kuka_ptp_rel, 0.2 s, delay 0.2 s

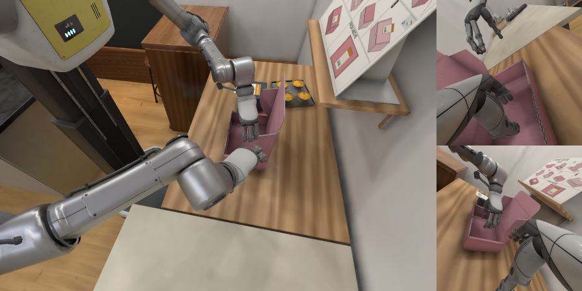R joints 34 53 -47 107 76 -41 -22, 618 -172 963, 11 20 -97, 41 88 22, 104, tips 9 -10 133, 25 113 135, 6 113 135, -12 113 131. L joints 29 29 -49 100 42 -57 -11, 591 56 869, 8 3 -100, -41 91 0, 51, tips 13 -18 135, 25 -85 136, 7 -86 136, -11 -87 132. Torso joints 874. Base. Camera 642 -453 1478, -18 56 -81, 96 27 -3

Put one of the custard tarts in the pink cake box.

R: PTP_REL {A1 -5.67, A2 -2.61, A3 4.80, A4 6.15, A5 -13.77, A6 -2.49, A7 12.70}
L: PTP_REL {A1 -2.55, A2 4.69, A3 2.22, A4 6.45, A5 -0.58, A6 -1.35, A7 1.57}
L: GRIP(75.0)
